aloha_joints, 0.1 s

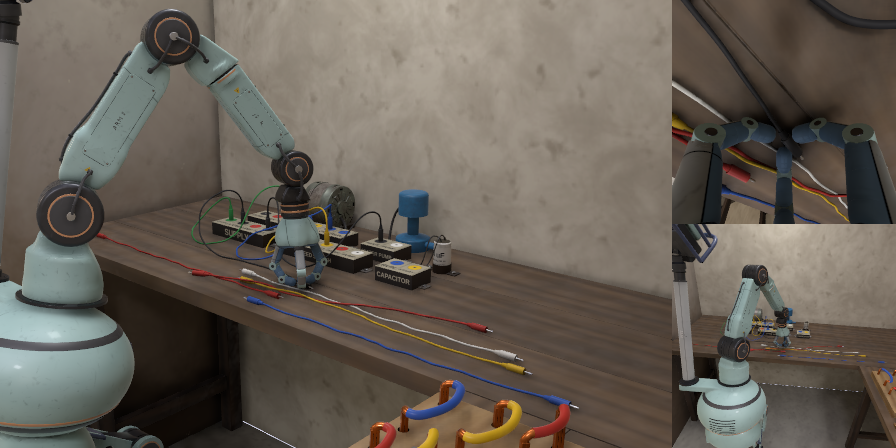R joints 29 18 117 -1 33 43, 342 -230 0, -3 -10 -99, 32 -94 9, 21, tips 0 -19 132, 16 9 132, -16 9 132. Torso joints 134. Base. Camera -760 -1315 560, 72 64 -26, 66 -75 -1
[0.507, 0.306, 2.049, -0.012, 0.584, 0.759, 0.15, 0.000, -0.019, 0.132, 0.016, 0.009, 0.132, -0.016, 0.009, 0.132, 0.134, 0.000, 0.000, 0.000]

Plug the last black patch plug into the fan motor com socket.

[0.505, 0.314, 2.044, -0.012, 0.579, 0.760, 0.15, 0.000, -0.019, 0.133, 0.016, 0.010, 0.132, -0.016, 0.010, 0.133, 0.134, 0.000, 0.000, 0.000]
